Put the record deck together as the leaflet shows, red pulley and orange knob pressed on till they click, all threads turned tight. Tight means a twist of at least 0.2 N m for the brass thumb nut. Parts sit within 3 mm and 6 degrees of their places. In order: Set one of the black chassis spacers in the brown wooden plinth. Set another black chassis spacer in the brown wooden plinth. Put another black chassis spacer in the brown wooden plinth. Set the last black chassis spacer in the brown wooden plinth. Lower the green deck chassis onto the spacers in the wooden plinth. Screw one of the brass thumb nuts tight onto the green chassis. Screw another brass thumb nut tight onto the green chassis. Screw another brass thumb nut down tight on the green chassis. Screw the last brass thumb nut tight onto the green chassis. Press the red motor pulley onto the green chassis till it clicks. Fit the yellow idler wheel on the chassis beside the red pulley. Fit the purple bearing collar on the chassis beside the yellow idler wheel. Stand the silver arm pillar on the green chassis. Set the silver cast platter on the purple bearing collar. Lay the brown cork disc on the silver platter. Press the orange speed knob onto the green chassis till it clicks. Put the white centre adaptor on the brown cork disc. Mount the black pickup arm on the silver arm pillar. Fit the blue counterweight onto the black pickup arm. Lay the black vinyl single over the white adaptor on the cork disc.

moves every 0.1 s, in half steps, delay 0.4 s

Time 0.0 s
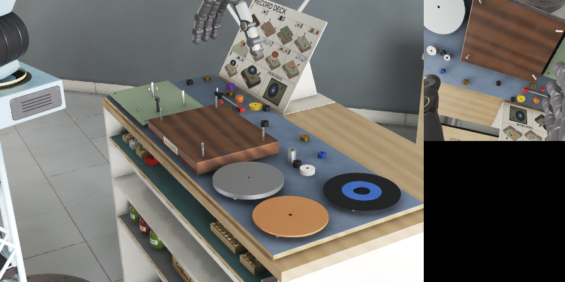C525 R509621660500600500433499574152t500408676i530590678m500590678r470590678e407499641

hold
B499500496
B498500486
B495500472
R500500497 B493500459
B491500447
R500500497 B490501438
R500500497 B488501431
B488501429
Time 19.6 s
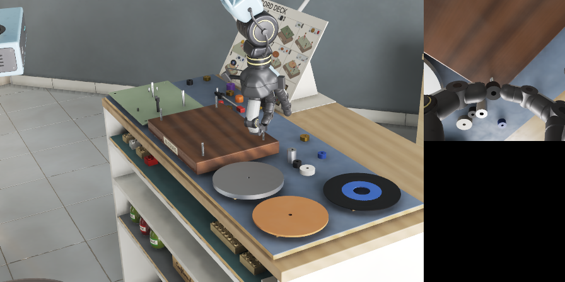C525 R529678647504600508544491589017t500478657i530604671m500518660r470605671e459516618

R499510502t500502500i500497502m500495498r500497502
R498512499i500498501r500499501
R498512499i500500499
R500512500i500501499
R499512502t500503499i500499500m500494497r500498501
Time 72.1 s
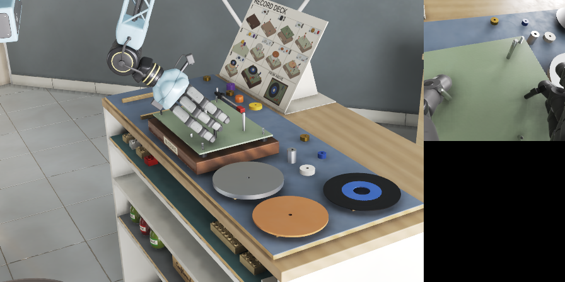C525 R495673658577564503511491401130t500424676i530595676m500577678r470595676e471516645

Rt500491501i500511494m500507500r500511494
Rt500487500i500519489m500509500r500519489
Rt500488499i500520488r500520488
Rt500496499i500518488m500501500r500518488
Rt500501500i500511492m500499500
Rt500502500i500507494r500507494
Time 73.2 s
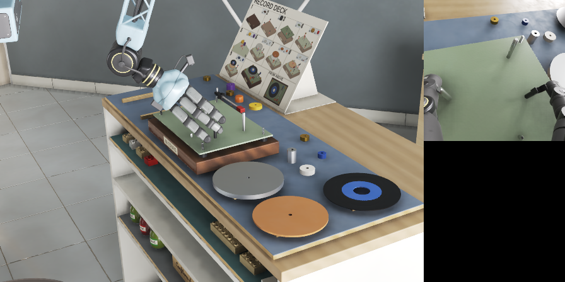C525 R495674658577564503511491401152t500410676i530622659m500588678r470622659e471517645

R499476502
R499458502
R498444503500498500500
R497438510500490503500
R499444522499482504500t500502500m500498500
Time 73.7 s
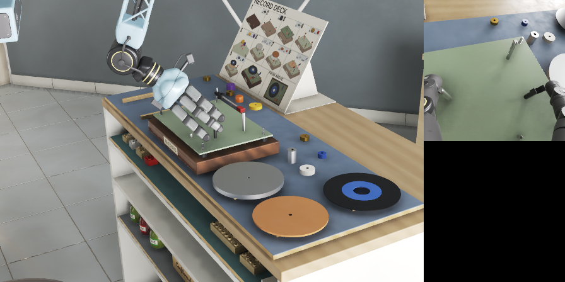C525 R495672658577564503511491401152t500410676i530624657m500588678r470625657e470516645

R501460537500470507500t500505500m500495500
R499478553500460510500t500508500m500492500
R498492569498448513500t500510500m500491500
R498498582494438515500t500510499m500490499
R501498589493432517500t500508499m500490499e478466487
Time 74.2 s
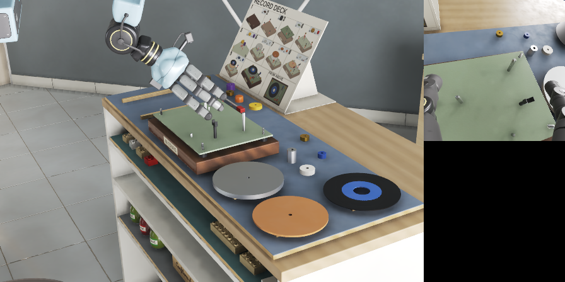C525 R495659662575566509520491402152t500411676i530624657m500586678r470625657e463500644

R500498590491430516500t500506500m500490500e481472482
R499498588490430515500t500506500m500490500e488484475
R499500585489434512500t500507500m500489500e495496465
R501500574490442510500t500508500m500489500e503506458
R499500563490450507500t500508499m500489500e509518445
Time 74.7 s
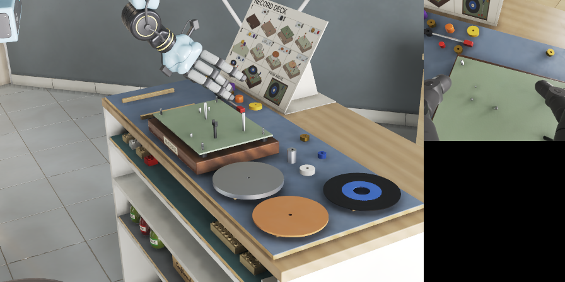C525 R495657680557574537561492421125t500424676i530624657m500572678r470625657e457490642

R500500556491456506500t500508499m500489500e515534420
R497502549494464505500t500508500m500488497e520552399
R501502537495472504500t500509500m500488491
R501502533494476501500t500509500m500489487
R504500530496478499500t500510500m500490486e519598379
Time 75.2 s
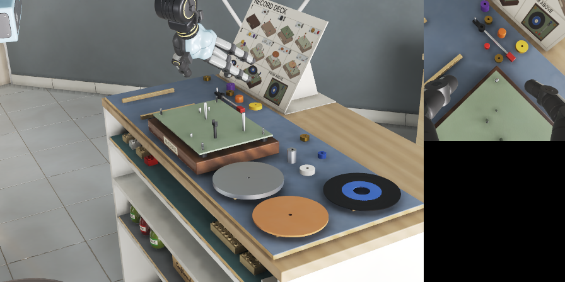C525 R493657701525582551594494465099t500434676i530624657m500556678r470624657e456489634

R501498530497478500500t500509499m500491491e517596404
R501498530496478502500t500510494m500496496e514576442
R499500543494472501500t500511489m500497499
R501500564488458499500t500511485m500496500
R501500579487444498500t500510487
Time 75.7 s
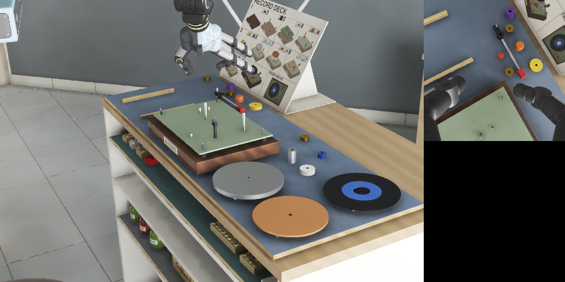C525 R493657712509586550600494493064t500447676i530624657m500535663r470624657e461506608

R500498590485436497500t500509492
R496498595483432496500t500504501i500499501m500494498r500499501
R496498600483432490500t500507502i500496503m500481491r500495505
R497500601484432488500t500496500i500501500m500501500r500501500
R496500600485432487500t500499498
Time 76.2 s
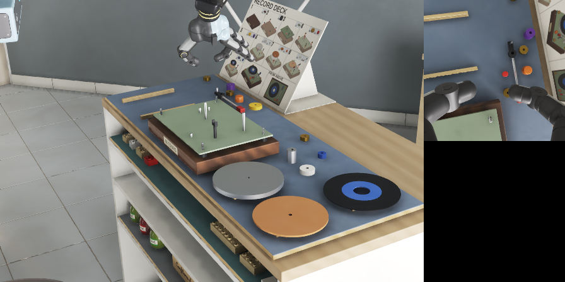C525 R493656724494590544597495524042t500464661i530624657m500529661r470624657e468527604

R496502600488430486500t500502498m500509503r500502498e511524637
R496512600490430483500t500503499m500504501e503528634
R495528597491432481500t500502500e496536630
R493546596493432478500r500503497e490542628
R493558596496432478500e484546623
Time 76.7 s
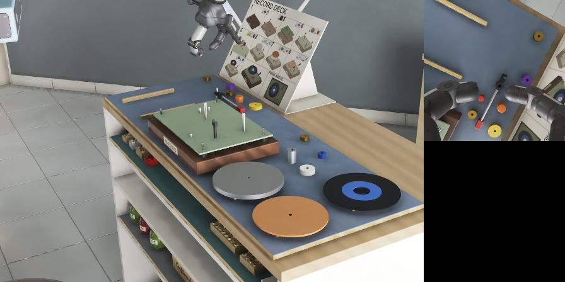C525 R492656751479596519559497581035t500467658i530625657m500526659r470624658e476537634

R494564591498436479500e478544614
R495566583501440481500e478550597
R496566568503450482500
R497568552505462486500
R500562534504474491500
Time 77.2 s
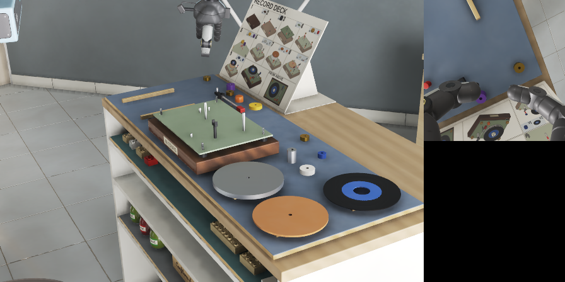C525 R490667776488599502500498600035t500470658i530625657m500528660r470622659e475548668

R501552520502486494500
R501536508502494497500e496528509
R502522501
hold
hold
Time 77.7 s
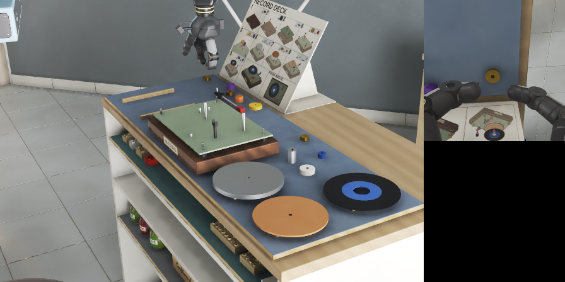C525 R489684791498600501464499593035t500470658i530625657m500528660r470622659e469561688

hold
R498500499
R498502499
R500506497498502499500
R499512494
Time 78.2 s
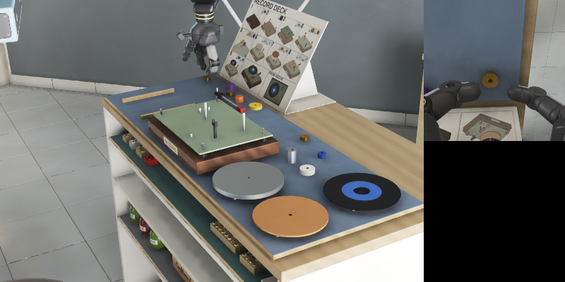C525 R489688791499600501462498593035t500470658i530625657m500528660r470622659e469565689

R499522494498500499500
R499530494498500499500
R500526497
R500518500t500502500m500498500r500502498
R501510498t500505500m500495500
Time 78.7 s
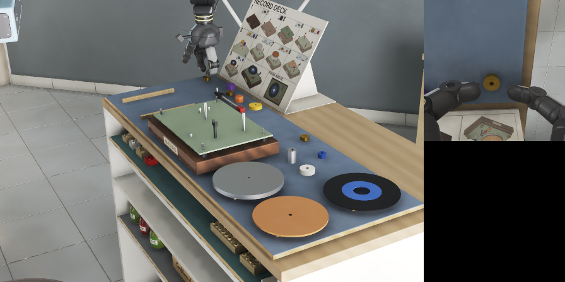C525 R489689791499600501463499593035t500470658i530625657m500528660r470622659e469565690

R501506498t500505500
Rt500504500m500495500r500503497
Rt500503500m500496500
Rt500503500m500496500
R498496499t500499500m500499500
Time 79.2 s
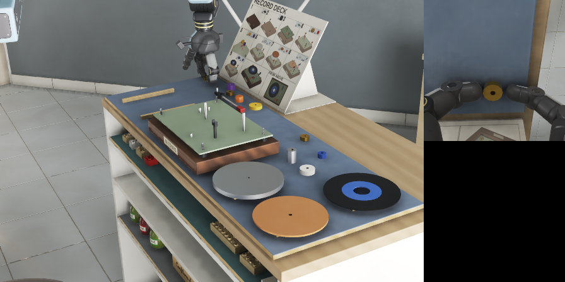C525 R489695790500600500463500593029t500472658i530625657m500525660r470621660e468568691

R498482499t500500498i500498502m500497498r500502498
R498462496t500502498i500494505m500494497r500498501e508480486
R496432485500494500500t500504498i500492507m500493497r500495504
R491410464499488502500t500505498i500493506m500493497r500494505
R482396436499478502500i500492506r500495503e524408424
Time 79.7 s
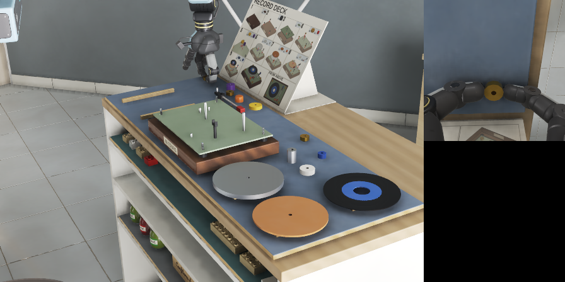C525 R489695790500600500463500593024t500474658i530625657m500521660r470621661e468568691

R471402406499468502500i500491506r500496502e527410396
R466426378499458502500i500493505m500493498r500496502e525422378
R462454363499452502500t500505499i500492505r500492505e518434373
R458480358499450502500i500492505r500492505e512448376
R457494357498450503500e506460381
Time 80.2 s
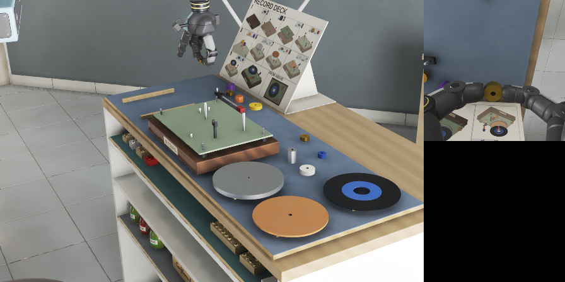C525 R486675781500600500453500588021t500475657i530614666m500519659r470610669e472553681

R457502357498450503500i500495502m500492496r500496502e501470381
R457502357499448502500e494468381
R458502355499448502500i500496502r500498501e487470383
R458500355496450502500i500495502r500498501e481468388
R458502358498450503500e475468387
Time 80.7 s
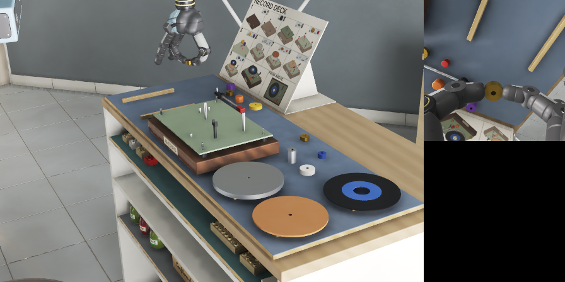C525 R477666746500600500420500560021t500476658i530603673m500520660r470601674e476536649

R459502361499450502500e469468392
R460502366499454502500e465468397
R464504381499458502500e465474411
R473520410499468502500e476492437
R482534438499478502500e489510460
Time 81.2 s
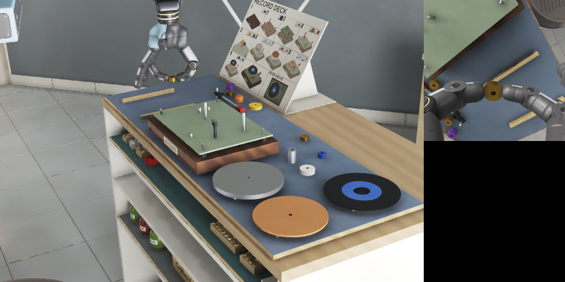C525 R466666709500600500402500518020t500476658i530596676m500519660r470598675e472528619

R490536469e500522486
R495530489499496502500e506522499
R498516499e505514506
Re502504504
hold
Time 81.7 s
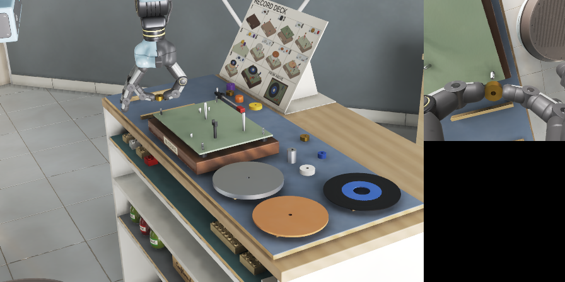C525 R459671685500600500401500488020t500476658i530595676m500519660r470598675e465524598

hold
R502500501
hold
R502500504500500497500
R504502505
R503502507
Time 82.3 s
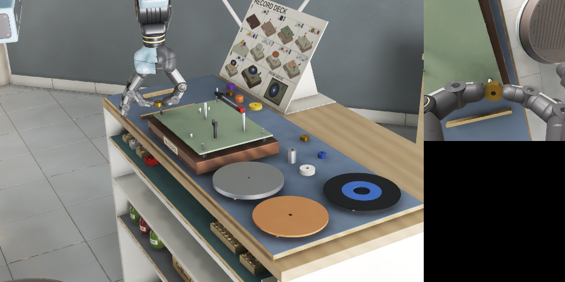C525 R459674684499600500401499487020t500476658i530595676m500519660r470598675e466527598

R502502504
hold
hold
hold
R500502500
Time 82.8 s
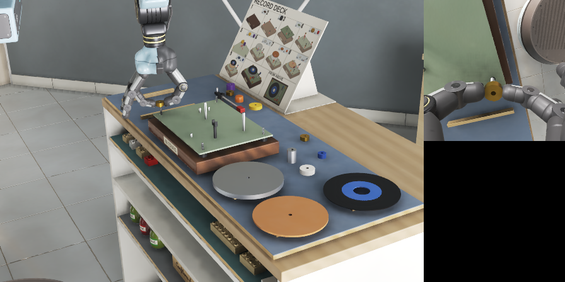C525 R459674685500600500401500487020t500476658i530595676m500519660r470598675e466527599

R500504497
R500506497
R500508500
R500510500
R500512500
R498512499
R500512500e503516495
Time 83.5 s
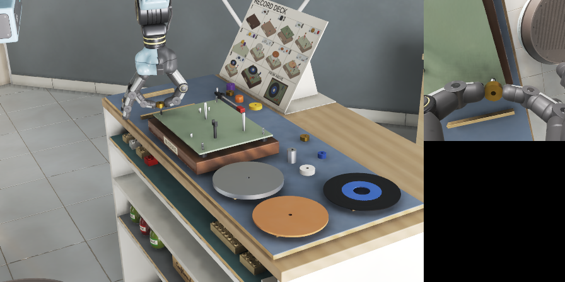C525 R459675685500600500401500487020t500476658i530595676m500519660r470598675e466528599

R500510500
R498512499
R498510499
R500510500
R498508499
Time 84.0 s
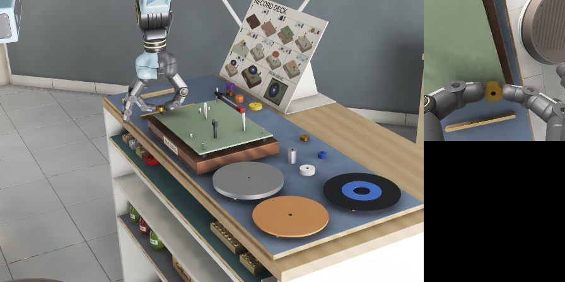C525 R459678685500600500401500487020t500476658i530595676m500519660r470598675e467530600

R498498499
hold
hold
hold
hold
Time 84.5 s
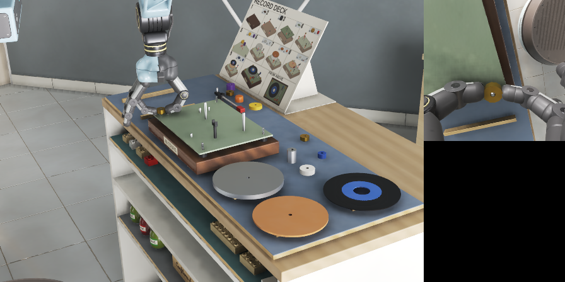C525 R460680685500600500401500487019t500476657i530595676m500518658r470598675e468532600

hold
R500500500500534500500t500507497m500491496r500499500
R500500500501570498500t500508497m500490496e497524473
R500500500501586498500i500499500r500499500
R498500499502586501500r500498501e493538468
R500500500502588501500
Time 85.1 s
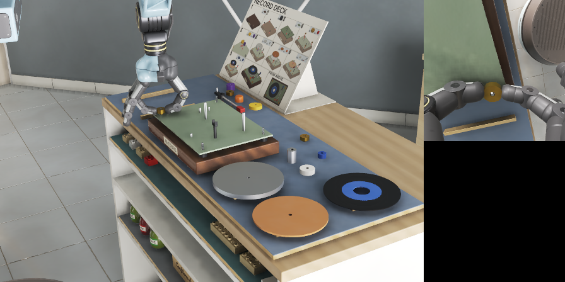C525 R459680685500600499401500489020t500475658i530595676m500518659r470598675e468532600

R498500499500588500500t500505497m500492497e494538471
R498500499500586500500t500505498r500499500
R498500499500586500500t500504498m500493498e492540473
R498500499500586500500m500494498
R500500500500588500500t500503498m500496498e492538473
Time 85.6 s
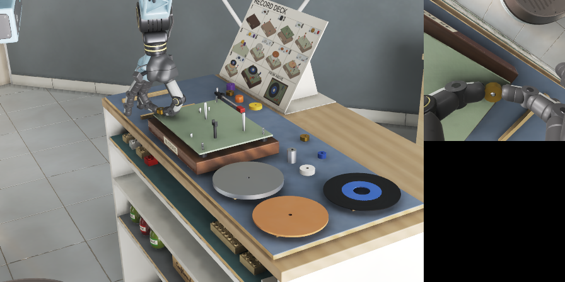C525 R460680685500600500422500562019t500476658i530594676m500519659r470595676e467539593

R501500498500588500500t500501499m500498499e491538474
R501502498500586500500t500499500m500499500e490542476
R501500498500566500500m500500499
R503498500498534499500t500498500m500500499
R503498500500490497500m500500499e502492504
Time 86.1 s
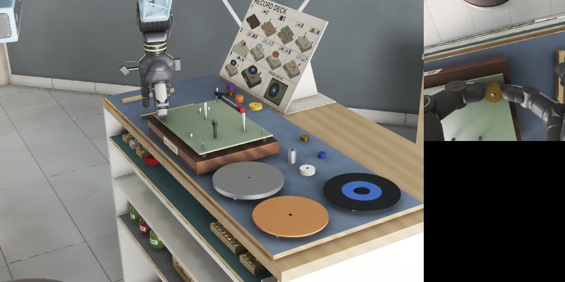C525 R459680685500600500489500599020t500476658i530594676m500519660r470594676e465549586

R501500498500448500500t500497500i500504498m500502499r500504498e505478511
R498500499500422500500e507466517
R500500500500412500500t500499500m500502500r500503499e508462523
R500500500500412500500m500501500e507464522
R500498500500414500500
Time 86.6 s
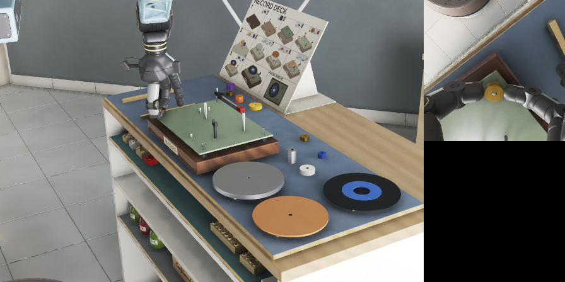C525 R460680685501600500518500598024t500475658i530594676m500522660r470595676e464554583

R500498500500414500500m500499500e506466526
R500498500500414500500i500513493r500513493
R500500500500414500500i500518490m500500501r500516490e505466523
R500500500500412500500i500515491r500519487e506466526
R500500500500412500500i500514490r500514490e504472525
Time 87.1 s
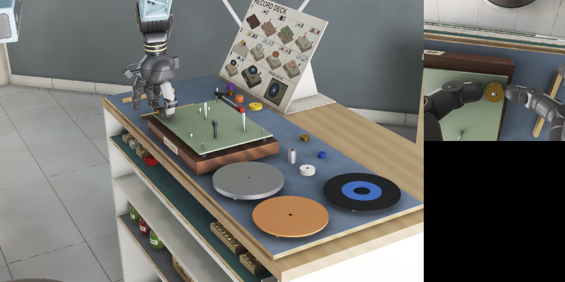C525 R460680685501600500444500583028t500473658i530598674m500524660r470598675e466545589

R500500500498414499500i500510492r500510492e505470528
R500500500500420500500t500502500i500508494m500498500r500506495e503474527
R500498500500450500500t500505500m500495499
R500498500500488500500t500506497i500499501m500490495r500499501
R500500500500532500500t500499500i500500499m500499500r500500499e499514492
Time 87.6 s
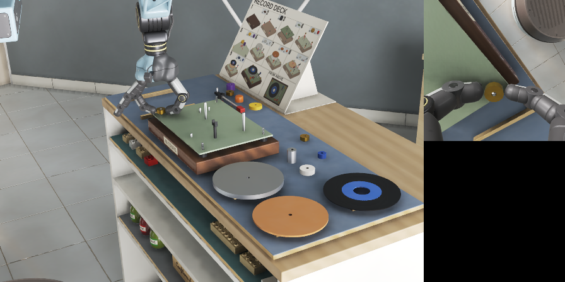C525 R460680685500600500401500517028t500473658i530619661m500524660r470621661e467536596

R500500500500568500500t500504498i500499501m500493497r500499501e497528476
R500498500500584500500t500512494i500494505m500481490r500495504
R500500500500588500500t500519490m500471482r500493506e497530473
R500500500500588500500t500516491i500492506m500475484r500492506e495534469
R500498500500586500500t500514494i500492506m500477488r500492506
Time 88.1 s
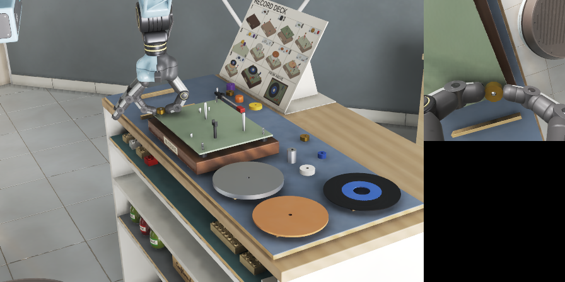C525 R460680685501600500400500503022t500475657i530623658m500520659r470623658e467533598

R500498500500586500500t500511495i500492506m500481491r500492506e494532474
R500498500500586500500t500509496i500492505m500485493r500492505e492538470
R501500498500586500500t500506497i500492505m500488495r500492505
R501500498500586500500t500504498i500495503m500492496r500495503e492538477
R500500500500588500500t500501499i500502499m500497499r500502499
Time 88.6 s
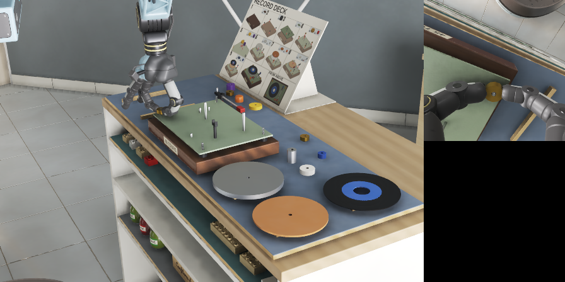C525 R460680685500600500432500573018t500478657i530613666m500519659r470614666e467541592

R498500499501588498500t500500499i500505497m500499500r500505497e490540473
R501500498501568498500t500499500m500499500
R500502500500534500500m500499499
R500502500500488500500t500499500m500500499
R498500499500446500500t500497500m500502499e505476511
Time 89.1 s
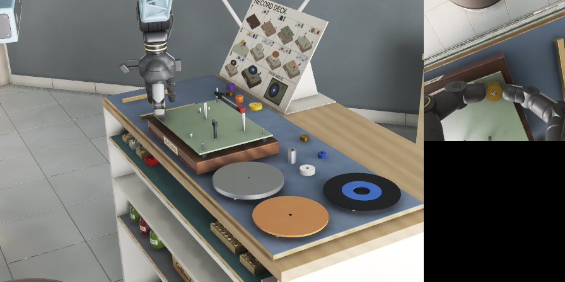C525 R460680685500600500505500600020t500477657i530607670m500520660r470607670e464551585

R498500499500422500500t500497500e507466517
R500500500500414500500t500498500e508464523
R500500500500412500500e507464525
R500498500500412500500e506466526
R498498499499414502500e507464525
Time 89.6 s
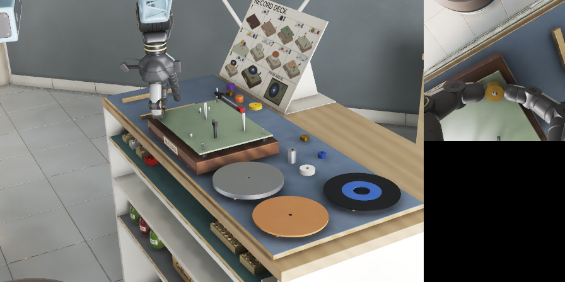C525 R460680685501600500503500600025t500475657i530610668m500523660r470610668e464552584

R500498500500414500500i500507495m500501500r500507495e506466526
R502500501500414500500i500511492r500510492e506466526
R500500500500414500500t500500501i500511491r500511492e505470528
R500500500500414500500i500507494r500508494
R500498500500414500500i500504496e504468530
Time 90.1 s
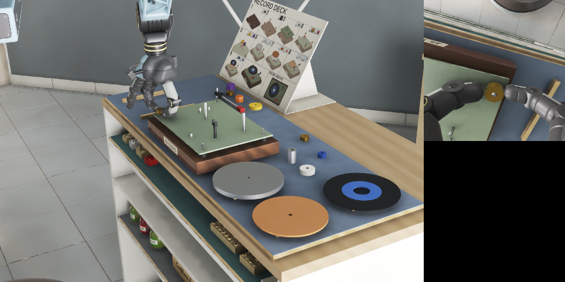C525 R460680685500600500431500572026t500474657i530610668m500523660r470611668e466543590

R500500500500420500500t500502500i500503497m500499500r500502498e503474527
R500500500500448500500t500505500m500495500
R500500500500486500500t500506497i500499501m500490496r500500499
R500498500500534500500t500514493i500495504m500478488r500498502e498514489
R498498499500568500500t500521487i500492506m500468478r500495504e496530478
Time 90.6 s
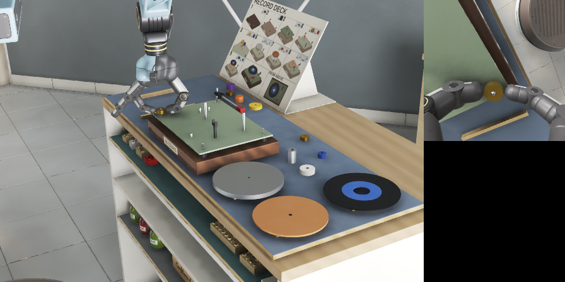C525 R460680685500600500400500502027t500474658i530623658m500524660r470623658e467534597

R500498500500584500500t500520488i500492506m500471480r500493505
R500498500500588500500t500519490i500492506m500472483r500493505e495534472
R500498500500588500500t500516492i500492505m500476487r500495503
R498498499500586500500t500514494i500492505m500480490e494536471
R500498500500586500500t500511495i500492505m500484492r500501499
